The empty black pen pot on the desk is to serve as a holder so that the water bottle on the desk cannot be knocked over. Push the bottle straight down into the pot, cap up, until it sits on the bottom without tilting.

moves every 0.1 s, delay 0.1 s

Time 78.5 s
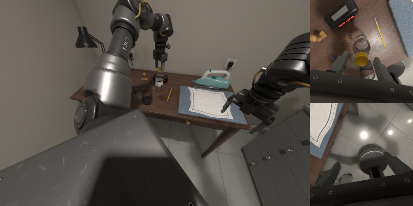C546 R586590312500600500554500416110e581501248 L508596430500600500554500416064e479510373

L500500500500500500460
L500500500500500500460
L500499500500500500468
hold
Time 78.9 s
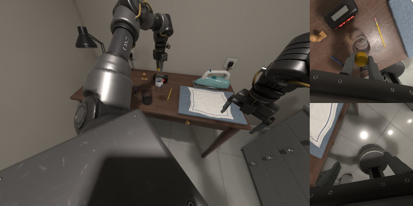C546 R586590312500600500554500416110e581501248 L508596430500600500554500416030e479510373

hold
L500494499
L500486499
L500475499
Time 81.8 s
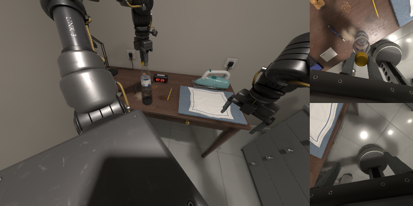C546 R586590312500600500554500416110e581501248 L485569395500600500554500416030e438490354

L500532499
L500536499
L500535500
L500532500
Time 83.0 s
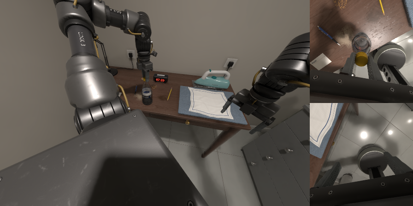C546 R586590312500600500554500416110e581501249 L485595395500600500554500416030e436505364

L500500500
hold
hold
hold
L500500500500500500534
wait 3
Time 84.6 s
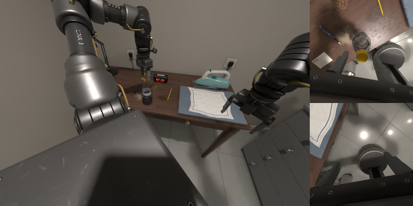C546 R586590312500600500554500416110e581501248 L485589395500600500554500416064e435501361

L497464478e496471473
L497481482e495485483
L498492491
hold
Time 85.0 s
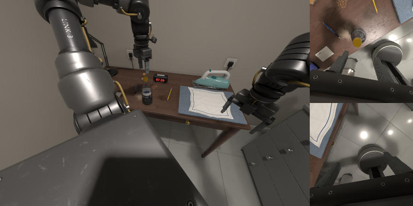C546 R586590312500600500554500416110e581501249 L484574388500600500554500416064e434490352

hold
hold
hold
hold
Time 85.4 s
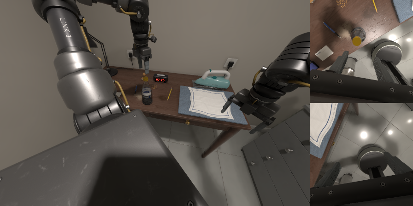C546 R586590312500600500554500416110e581501248 L484574388500600500554500416064e434490351

L501499499
hold
hold
hold
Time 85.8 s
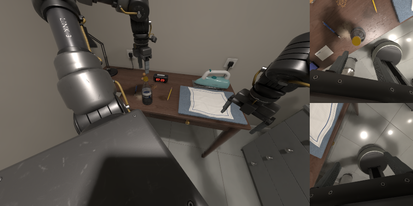C546 R586590312500600500554500416110e581501248 L484574387500600500554500416064e434490351

hold
hold
hold
hold
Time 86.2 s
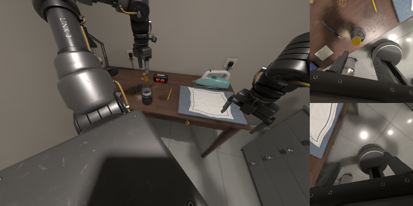C546 R586590312500600500554500416110e581501248 L484574387500600500554500416064e434490351

hold
hold
hold
hold
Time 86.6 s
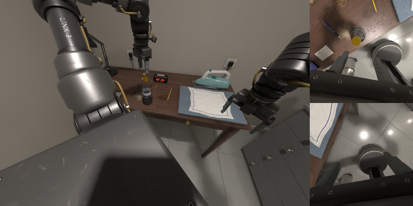C546 R586590312500600500554500416110e581501248 L484574387500600500554500416064e434490351

done
